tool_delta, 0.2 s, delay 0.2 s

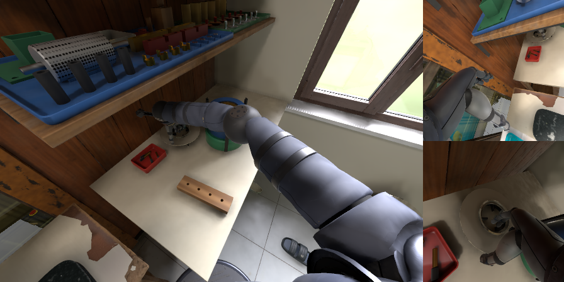R -179 521 546, -1 100 -9, 11 9 99, 74, tips 15 2 125, 23 91 126, 6 91 125, -10 40 66, -21 40 59. L -446 160 69, 0 100 0, 23 0 -97, 96, tips 15 12 123, 21 -106 124, 4 -106 125, -13 -107 122, -28 -104 102. Base. Head -13 46. Camera 592, 0 72 70, 100 0 0

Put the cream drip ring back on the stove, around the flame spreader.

R499503521500500500499t500502500i500499500m500498500r500500500l500500500 L500500500 B500500500 E501500
